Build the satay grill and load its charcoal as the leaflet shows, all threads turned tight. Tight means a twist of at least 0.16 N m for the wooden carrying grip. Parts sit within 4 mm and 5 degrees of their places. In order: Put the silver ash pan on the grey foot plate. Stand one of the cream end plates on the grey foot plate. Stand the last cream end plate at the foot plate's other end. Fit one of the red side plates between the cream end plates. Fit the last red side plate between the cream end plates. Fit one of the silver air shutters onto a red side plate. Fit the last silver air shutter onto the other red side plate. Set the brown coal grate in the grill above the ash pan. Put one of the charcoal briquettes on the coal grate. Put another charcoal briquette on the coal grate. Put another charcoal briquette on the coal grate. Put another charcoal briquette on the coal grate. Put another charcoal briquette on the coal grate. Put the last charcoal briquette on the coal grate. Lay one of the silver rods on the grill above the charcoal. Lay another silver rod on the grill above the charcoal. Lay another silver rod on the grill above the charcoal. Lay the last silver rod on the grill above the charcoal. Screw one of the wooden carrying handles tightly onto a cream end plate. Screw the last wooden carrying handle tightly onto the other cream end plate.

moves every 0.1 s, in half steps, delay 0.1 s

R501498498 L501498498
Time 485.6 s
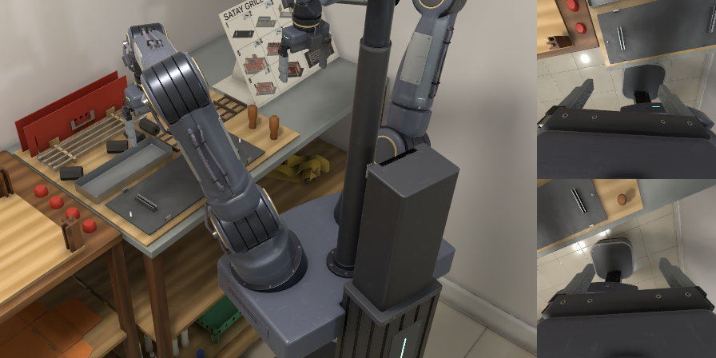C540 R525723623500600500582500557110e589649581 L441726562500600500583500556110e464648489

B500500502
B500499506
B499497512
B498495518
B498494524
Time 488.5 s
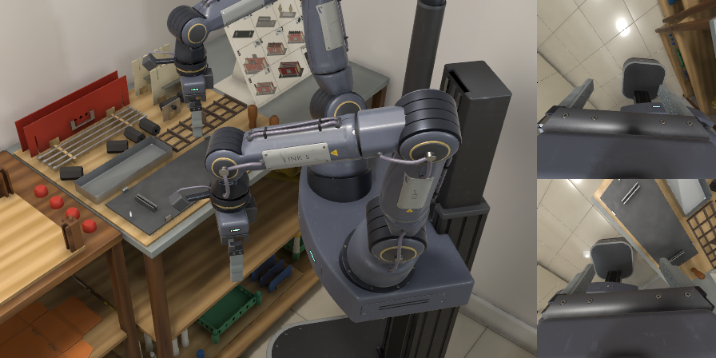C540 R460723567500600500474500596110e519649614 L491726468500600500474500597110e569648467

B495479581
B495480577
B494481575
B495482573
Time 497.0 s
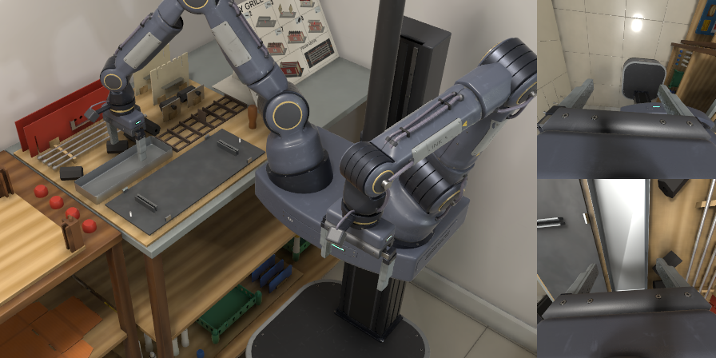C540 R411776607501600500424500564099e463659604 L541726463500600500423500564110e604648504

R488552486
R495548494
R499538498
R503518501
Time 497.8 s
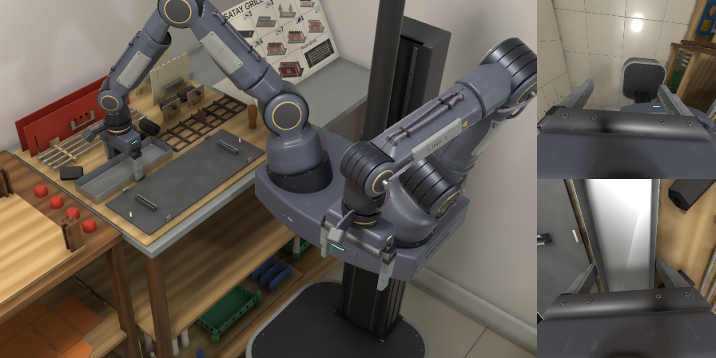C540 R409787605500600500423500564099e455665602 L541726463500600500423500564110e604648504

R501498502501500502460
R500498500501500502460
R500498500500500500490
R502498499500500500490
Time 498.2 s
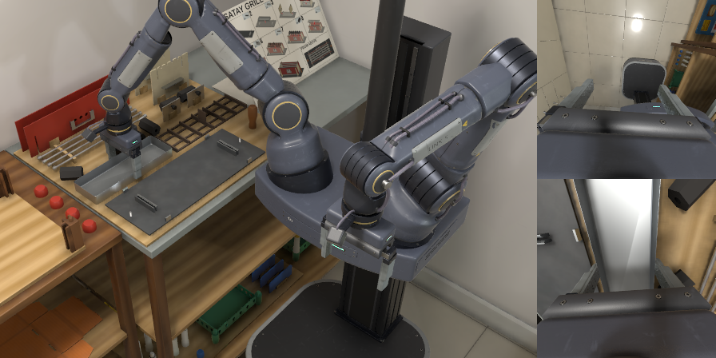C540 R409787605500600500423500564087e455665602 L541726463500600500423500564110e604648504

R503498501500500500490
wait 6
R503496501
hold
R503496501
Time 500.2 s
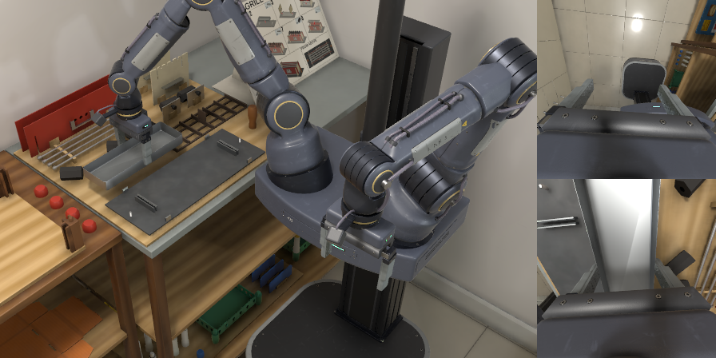C540 R422773604500600500423500564087e472654606 L540726463500600500423500564110e604648504

R613502487
R610512486
R602514488
R580512490500502500500
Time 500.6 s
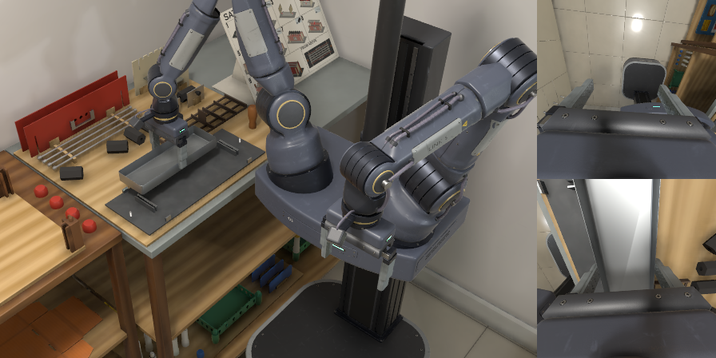C540 R445776601500600500423500564087e484649609 L541726463500600500423500564110e604648504

R557506493
R528502497
R511500499
hold
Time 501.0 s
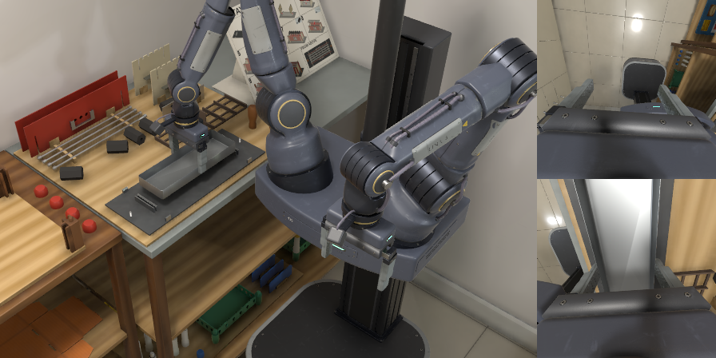C540 R452777600500600500424500565087e487649611 L541726463500600500423500564110e604648504

hold
R501514502
R501530502
R501536502
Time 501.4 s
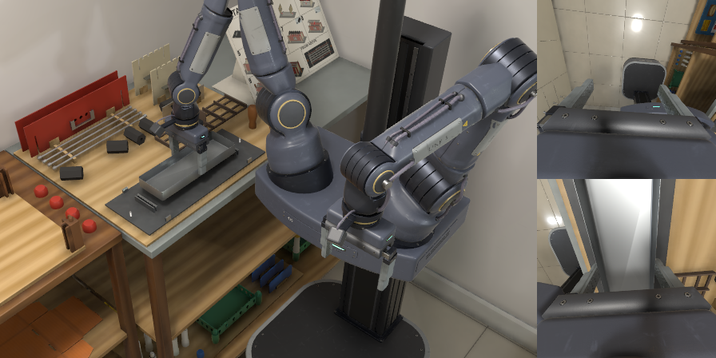C540 R452780600500600500424500565087e482650609 L541726463500600500423500564110e604648504

R501528502500498500500
R503514501
hold
hold
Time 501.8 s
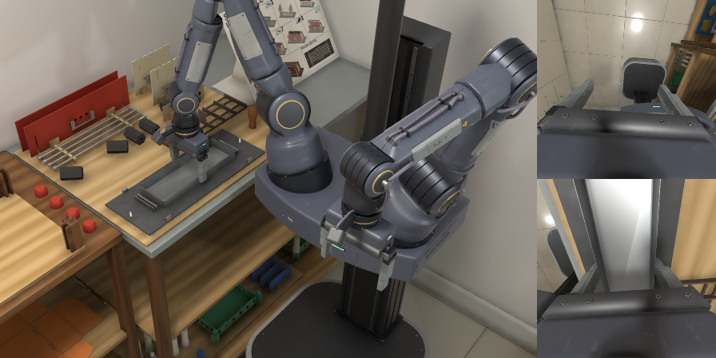C540 R452784600500600500423500564087e477652607 L541726463500600500423500564110e604648504

hold
R500500500500500500512
hold
hold
hold
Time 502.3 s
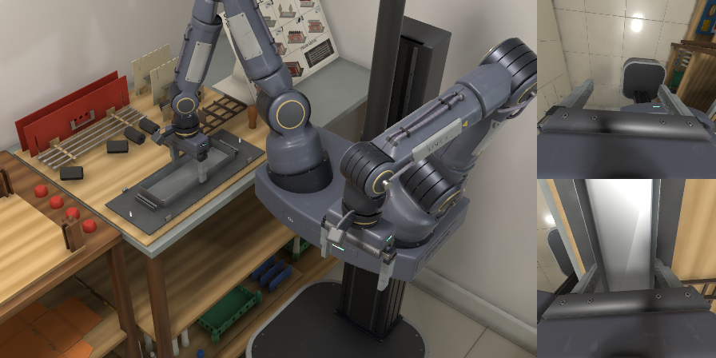C540 R452785600500600500423500564097e476652607 L541726463500600500423500564110e604648504

hold
hold
hold
R503498501
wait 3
R501474502
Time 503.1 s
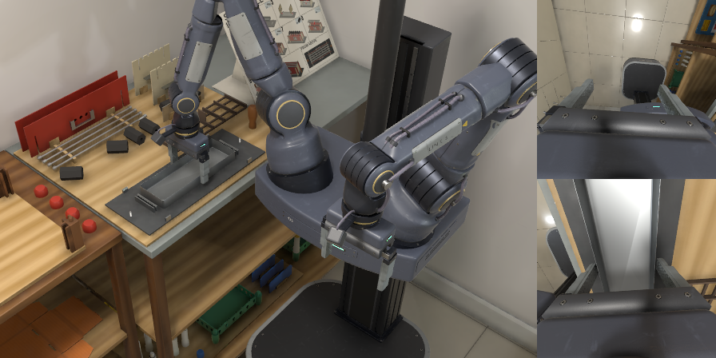C540 R452785600500600500423500564099e477652607 L541726463500600500423500564110e604648504

R502450504
R498436514
R496438531500500500460
R488444560500500500460
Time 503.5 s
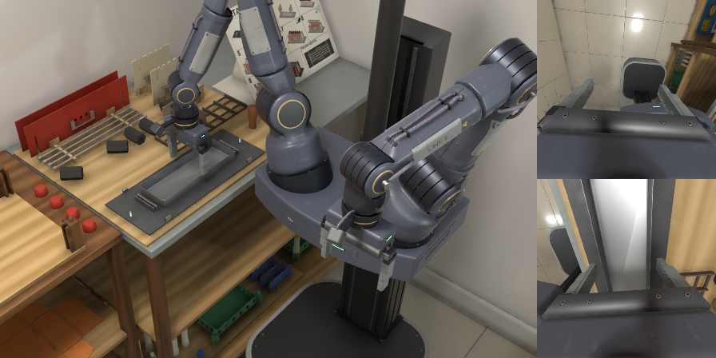C540 R452775602500600500423500564099e492648613 L541726463500600500423500564110e604648504

R483452585500500500460
R479462603
R477474608503500501460
R476480611503500501460
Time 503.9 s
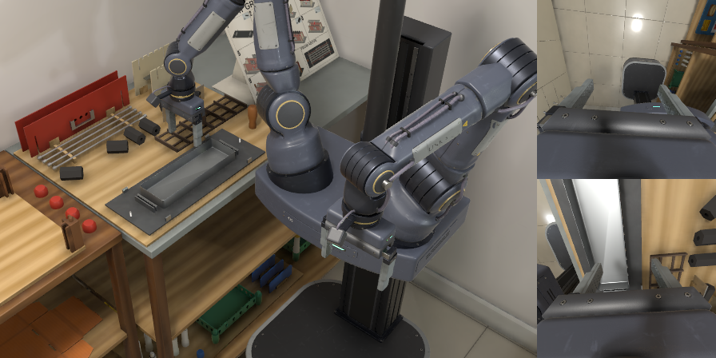C540 R448765620500600499423500564068e498647614 L541726463500600500423500564110e604648504

R475482609500500500460
R477482613500500500473
R477482613503500501500
R477482613
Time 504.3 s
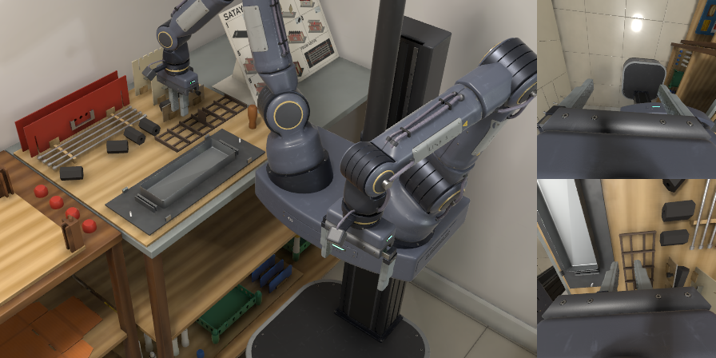C540 R443762643500600499424500565020e487649611 L541726463500600500423500564110e604648504

R477482613
R477484613
R476486611
R478486610501500502500
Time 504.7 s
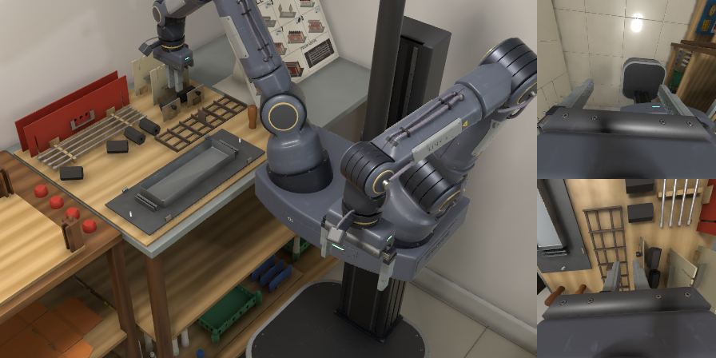C540 R437758667500600500424500565020e470657612 L541726463500600500423500564110e604648504

R478488610
R478490610
R479494600
R484502578
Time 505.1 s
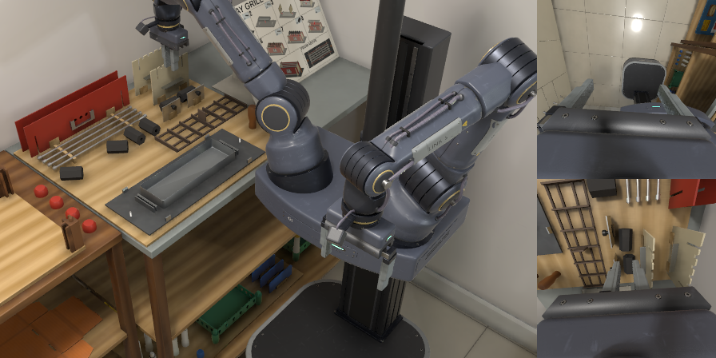C540 R432756692499600500424499565020e458670624 L540726463500600500423500564110e604648504

R491508552
R497506524
hold
hold
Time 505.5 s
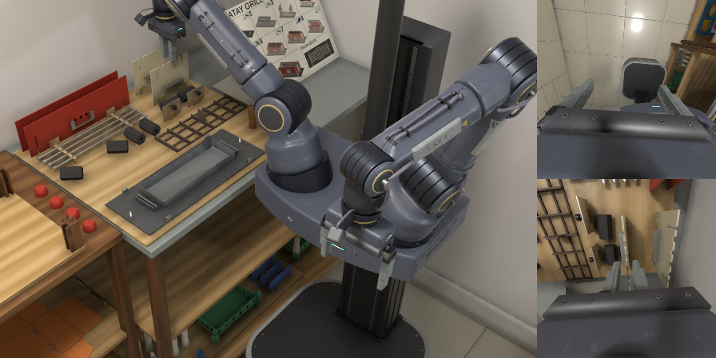C540 R430757699499600500424499565020e456675629 L541726463500600500423500564110e604648504

hold
hold
hold
R501526502
R501552502
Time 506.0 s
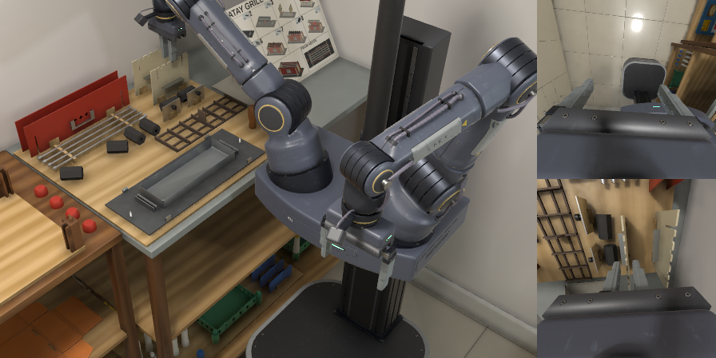C540 R430759699499600501424499565020e455676629 L541726463500600500423500564110e604648504

R502562499
R502550499501498502500
R502526499
hold
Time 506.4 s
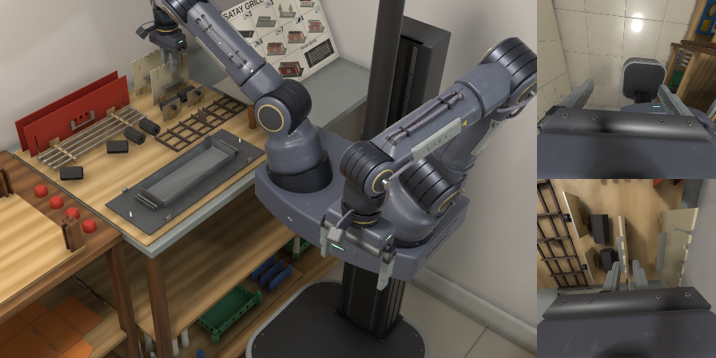C540 R430769699498600501423498564020e453679631 L540726463500600500423500564110e604648504

R502498499
R501498502502500499480
hold
R502498499500500500500
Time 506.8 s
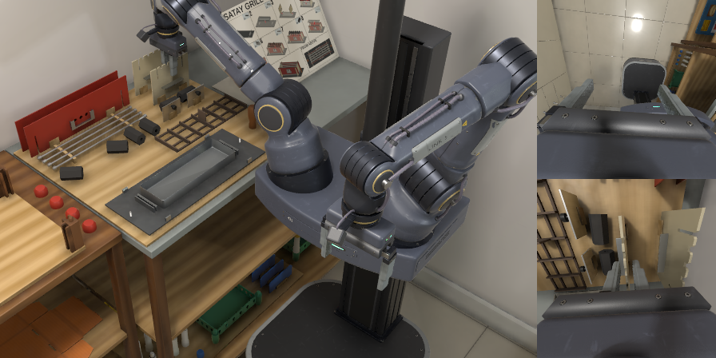C540 R430770699499600501423498564020e453680631 L541726463500600500423500564110e604648504

hold
hold
hold
hold
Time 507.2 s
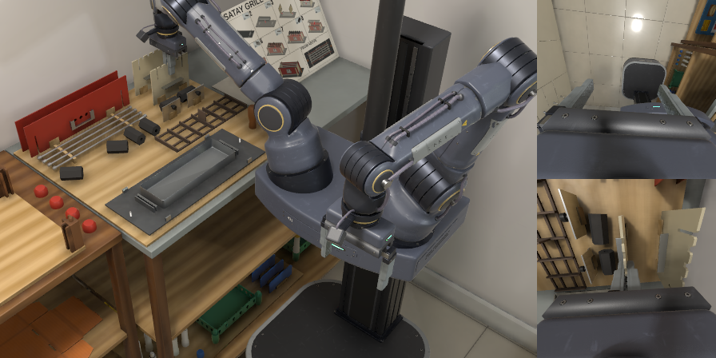C540 R430770699499600501423498564003e453679631 L541726463500600500423500564110e604648504

hold
R502474499
R502450499
R502430499
R504428495500504500500
R517436480500514500500e515466472
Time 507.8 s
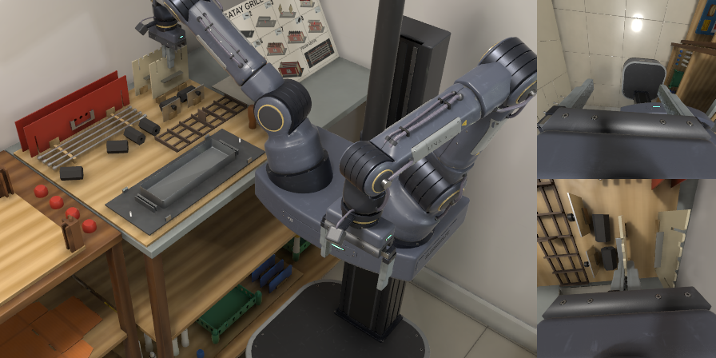C540 R430760699499600501423498564003e456675629 L541726463500600500423500564110e604648504

R529450460500526500500
R544468437500540500500
R552482422500550500500
R557492415498552501500
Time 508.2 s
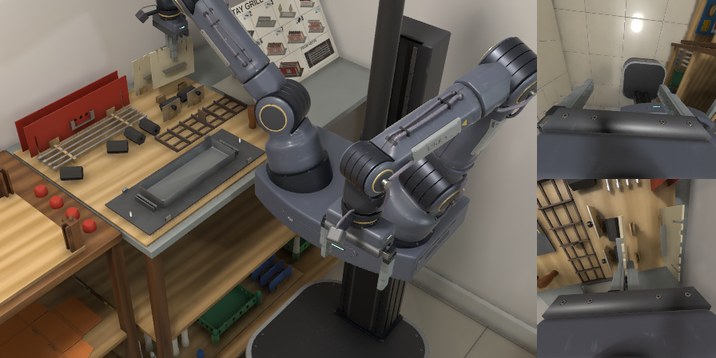C540 R437752689499600502440498580003e463663618 L541726463500600500423500564110e604648504

R558498416498552501500
R558504416497554499500
R556506415497554499500
R558508412497554499500
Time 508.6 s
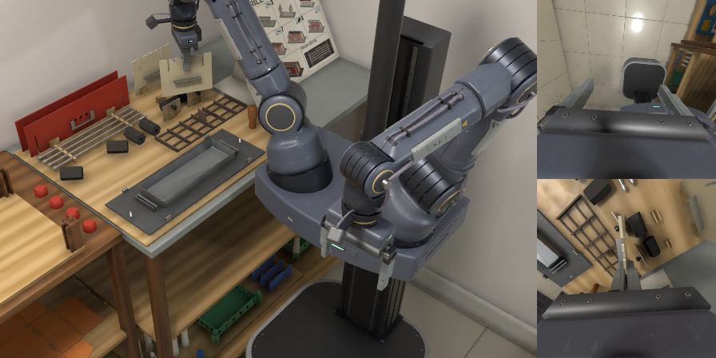C540 R448753672500600501475499597003e481651611 L540726463500600500423500564110e604648504

R558508416498554501500
R557512414498556501500
R556512415498556501500
R557512414497556499500
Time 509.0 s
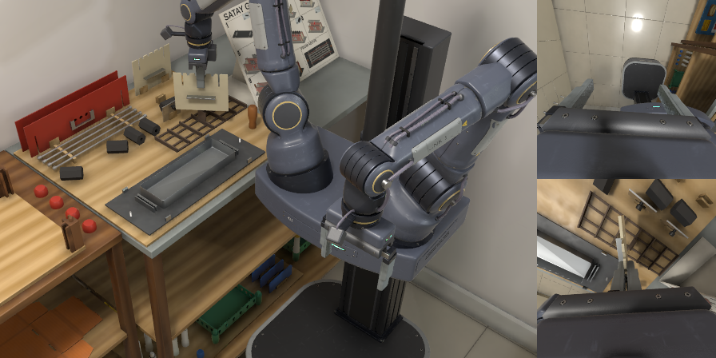C540 R460756654500600501513499599003e507646614 L541726463500600500423500564110e604648504

R557514414497554499500
R555514418500552500500
R554514421500552500500
R541510439497542499500
